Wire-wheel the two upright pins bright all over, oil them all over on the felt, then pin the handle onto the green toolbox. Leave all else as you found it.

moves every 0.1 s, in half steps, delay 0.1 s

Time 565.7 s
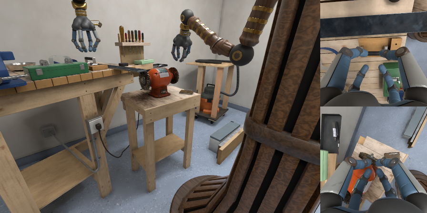C522 R539520546494589544524545414026t500477679i521500679m501523679r477501680e604509446 L387501505500600500600500505053t500536679i537500679m500463679r464500679e438426413

hold
hold
hold
hold
hold
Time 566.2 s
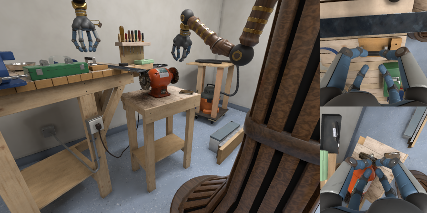C522 R539520546494589544524545414024t500478679i521500679m500521678r478500679e604509446 L387501505500600500600500505053t500536679i537500679m500463679r464500679e438426413

hold
hold
hold
hold
hold
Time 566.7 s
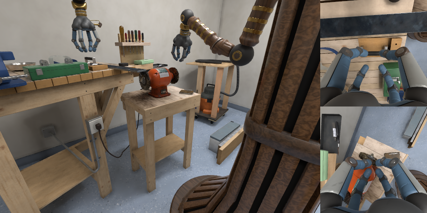C522 R539520546494589544524545414024t500478679i521500679m500521678r478500679e604509446 L387501505500600500600500505053t500536679i537500679m500463679r464500679e438426413

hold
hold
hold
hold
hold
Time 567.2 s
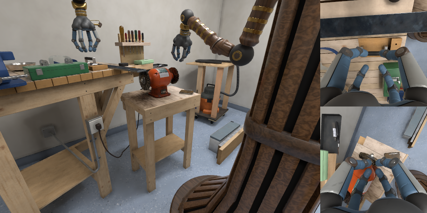C522 R539520546494589544524545414024t500478679i521500679m500521678r478500679e604509446 L387501505500600500600500505053t500536679i537500679m500463679r464500679e438426413

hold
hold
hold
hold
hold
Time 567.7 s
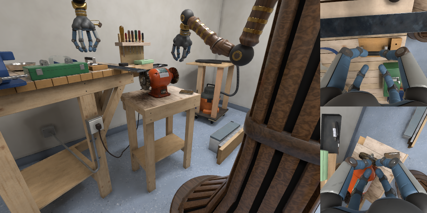C522 R539520546494589544524545414024t500478679i521500679m500521678r478500679e604509446 L387501505500600500600500505053t500536679i537500679m500463679r464500679e438426413

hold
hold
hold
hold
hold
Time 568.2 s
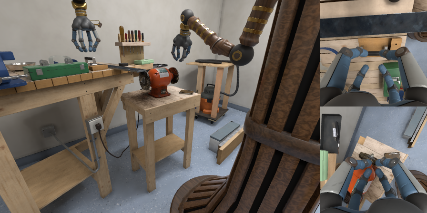C522 R539520546494589544524545414024t500478679i521500679m500521678r478500679e604509446 L387501505500600500600500505053t500536679i537500679m500463679r464500679e438426413

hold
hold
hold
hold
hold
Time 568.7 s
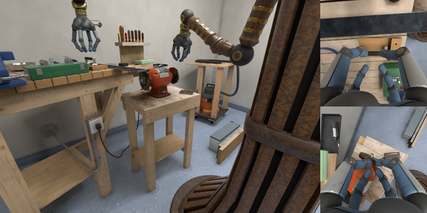C522 R539520546494589544524545414024t500478679i521500679m500521678r478500679e604509446 L387501505500600500600500505053t500536679i537500679m500463679r464500679e438426413

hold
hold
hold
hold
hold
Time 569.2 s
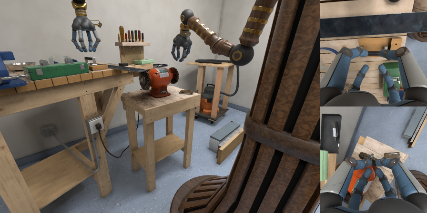C522 R539520546494589544524545414024t500478679i521500679m500521678r478500679e604509446 L387501505500600500600500505053t500536679i537500679m500463679r464500679e438426413

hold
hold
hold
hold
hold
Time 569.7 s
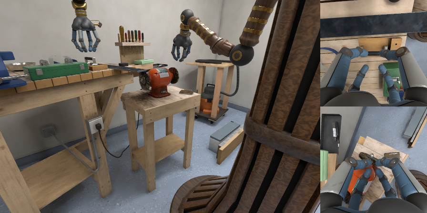C522 R539520546494589544524545414024t500478679i521500679m500521678r478500679e604509446 L387501505500600500600500505053t500536679i537500679m500463679r464500679e438426413

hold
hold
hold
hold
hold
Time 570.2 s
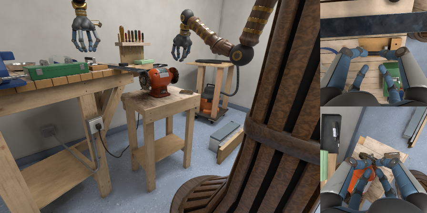C522 R539520546494589544524545414024t500478679i521500679m500521678r478500679e604509446 L387501505500600500600500505053t500536679i537500679m500463679r464500679e438426413

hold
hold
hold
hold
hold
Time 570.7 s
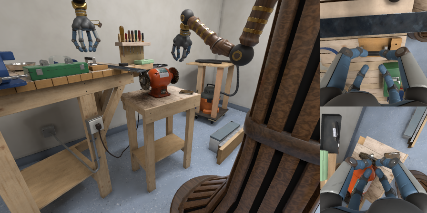C522 R539520546494589544524545414024t500478679i521500679m500521678r478500679e604509446 L387501505500600500600500505053t500536679i537500679m500463679r464500679e438426413

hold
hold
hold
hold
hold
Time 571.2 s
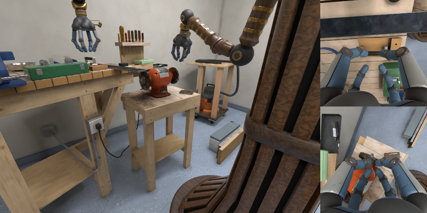C522 R539520546494589544524545414024t500478679i521500679m500521678r478500679e604509446 L387501505500600500600500505053t500536679i537500679m500463679r464500679e438426413

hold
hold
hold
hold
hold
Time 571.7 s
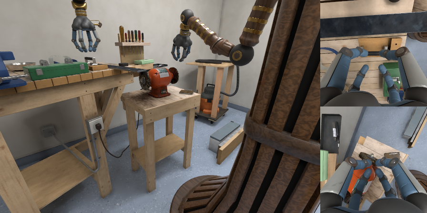C522 R539520546494589544524545414024t500478679i521500679m500521678r478500679e604509446 L387501505500600500600500505053t500536679i537500679m500463679r464500679e438426413

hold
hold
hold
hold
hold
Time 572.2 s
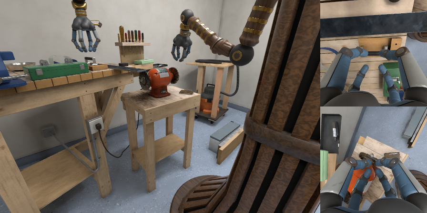C522 R539520546494589544524545414024t500478679i521500679m500521678r478500679e604509446 L387501505500600500600500505053t500536679i537500679m500463679r464500679e438426413

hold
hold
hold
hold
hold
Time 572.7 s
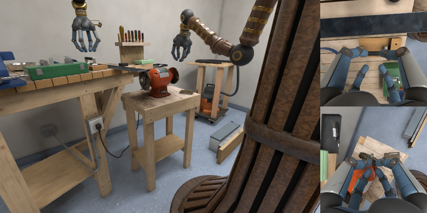C522 R539520546494589544524545414024t500478679i521500679m500521678r478500679e604509446 L387501505500600500600500505053t500536679i537500679m500463679r464500679e438426413

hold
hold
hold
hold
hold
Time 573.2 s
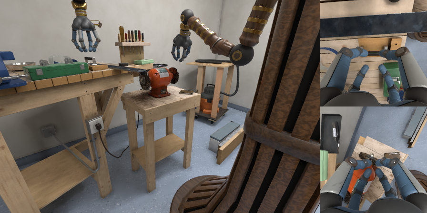C522 R539520546494589544524545414024t500478679i521500679m500521678r478500679e604509446 L387501505500600500600500505053t500536679i537500679m500463679r464500679e438426413

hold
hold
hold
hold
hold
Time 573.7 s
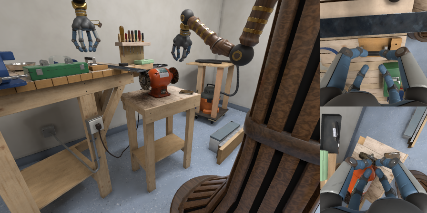C522 R539520546494589544524545414024t500478679i521500679m500521678r478500679e604509446 L387501505500600500600500505053t500536679i537500679m500463679r464500679e438426413

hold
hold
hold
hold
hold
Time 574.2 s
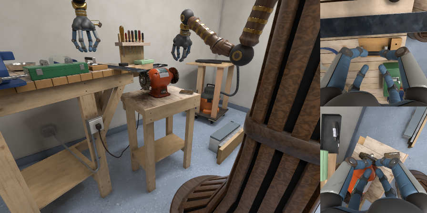C522 R539520546494589544524545414024t500478679i521500679m500521678r478500679e604509446 L387501505500600500600500505053t500536679i537500679m500463679r464500679e438426413

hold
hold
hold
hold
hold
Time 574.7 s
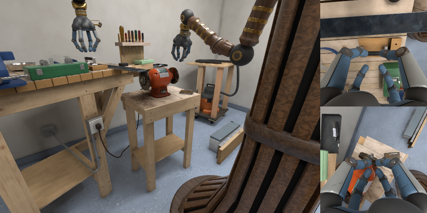C522 R539520546494589544524545414024t500478679i521500679m500521678r478500679e604509446 L387501505500600500600500505053t500536679i537500679m500463679r464500679e438426413

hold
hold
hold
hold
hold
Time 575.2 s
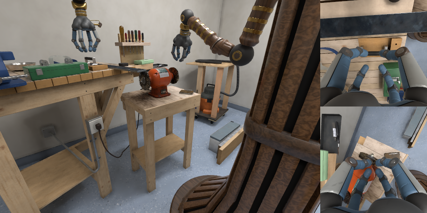C522 R539520546494589544524545414024t500478679i521500679m500521678r478500679e604509446 L387501505500600500600500505053t500536679i537500679m500463679r464500679e438426413

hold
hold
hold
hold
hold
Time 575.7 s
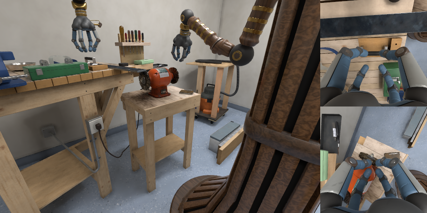C522 R539520546494589544524545414024t500478679i521500679m500521678r478500679e604509446 L387501505500600500600500505053t500536679i537500679m500463679r464500679e438426413

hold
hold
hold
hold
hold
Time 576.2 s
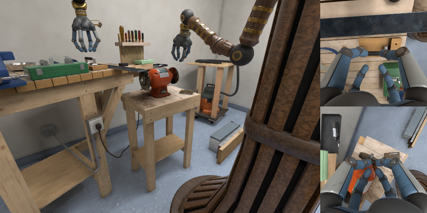C522 R539520546494589544524545414024t500478679i521500679m500521678r478500679e604509446 L387501505500600500600500505053t500536679i537500679m500463679r464500679e438426413

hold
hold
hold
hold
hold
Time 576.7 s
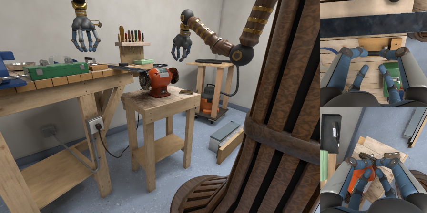C522 R539520546494589544524545414024t500478679i521500679m500521678r478500679e604509446 L387501505500600500600500505053t500536679i537500679m500463679r464500679e438426413

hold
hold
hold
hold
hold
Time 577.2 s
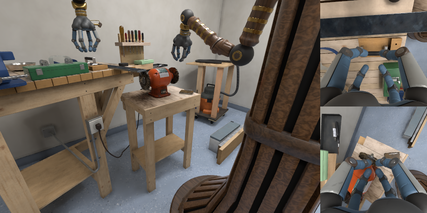C522 R539520546494589544524545414024t500478679i521500679m500521678r478500679e604509446 L387501505500600500600500505053t500536679i537500679m500463679r464500679e438426413

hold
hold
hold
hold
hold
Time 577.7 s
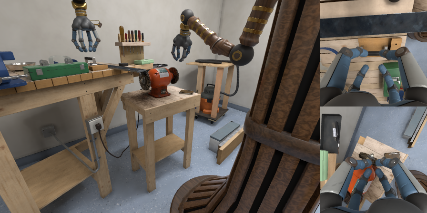C522 R539520546494589544524545414024t500478679i521500679m500521678r478500679e604509446 L387501505500600500600500505053t500536679i537500679m500463679r464500679e438426413

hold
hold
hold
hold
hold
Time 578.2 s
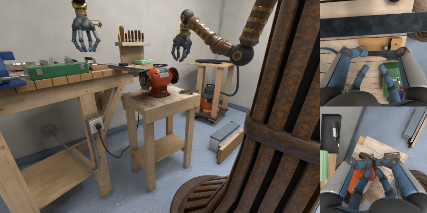C522 R539520546494589544524545414024t500478679i521500679m500521678r478500679e604509446 L387501505500600500600500505053t500536679i537500679m500463679r464500679e438426413

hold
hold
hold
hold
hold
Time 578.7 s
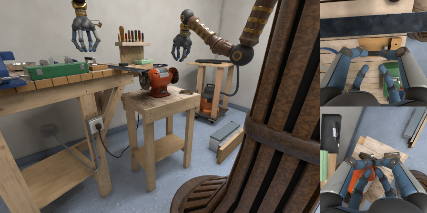C522 R539520546494589544524545414024t500478679i521500679m500521678r478500679e604509446 L387501505500600500600500505053t500536679i537500679m500463679r464500679e438426413

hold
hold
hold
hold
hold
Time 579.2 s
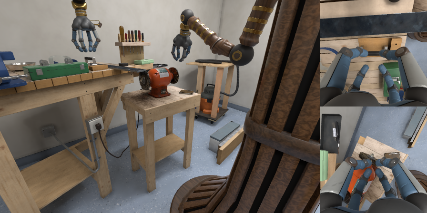C522 R539520546494589544524545414024t500478679i521500679m500521678r478500679e604509446 L387501505500600500600500505053t500536679i537500679m500463679r464500679e438426413

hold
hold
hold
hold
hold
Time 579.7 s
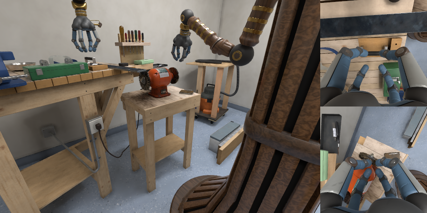C522 R539520546494589544524545414024t500478679i521500679m500521678r478500679e604509446 L387501505500600500600500505053t500536679i537500679m500463679r464500679e438426413

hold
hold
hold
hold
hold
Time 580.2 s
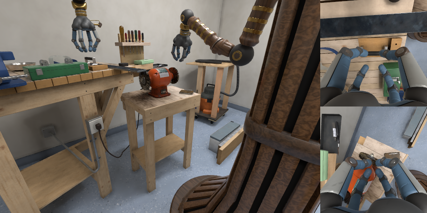C522 R539520546494589544524545414024t500478679i521500679m500521678r478500679e604509446 L387501505500600500600500505053t500536679i537500679m500463679r464500679e438426413

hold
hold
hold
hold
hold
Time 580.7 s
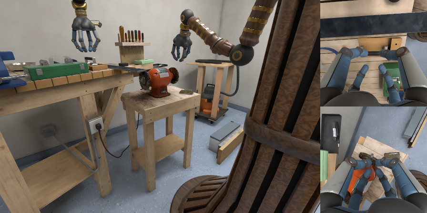C522 R539520546494589544524545414024t500478679i521500679m500521678r478500679e604509446 L387501505500600500600500505053t500536679i537500679m500463679r464500679e438426413

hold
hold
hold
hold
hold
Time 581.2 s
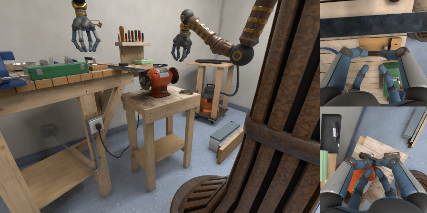C522 R539520546494589544524545414024t500478679i521500679m500521678r478500679e604509446 L387501505500600500600500505053t500536679i537500679m500463679r464500679e438426413

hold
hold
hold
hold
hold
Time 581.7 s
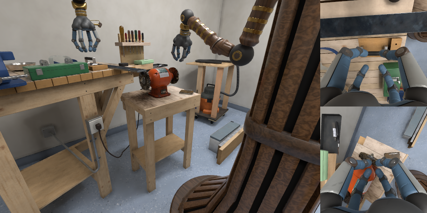C522 R539520546494589544524545414024t500478679i521500679m500521678r478500679e604509446 L387501505500600500600500505053t500536679i537500679m500463679r464500679e438426413

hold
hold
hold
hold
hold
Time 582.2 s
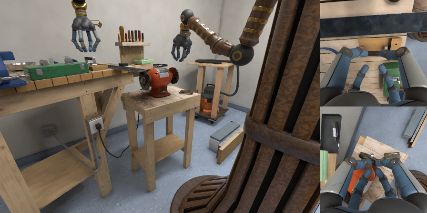C522 R539520546494589544524545414024t500478679i521500679m500521678r478500679e604509446 L387501505500600500600500505053t500536679i537500679m500463679r464500679e438426413

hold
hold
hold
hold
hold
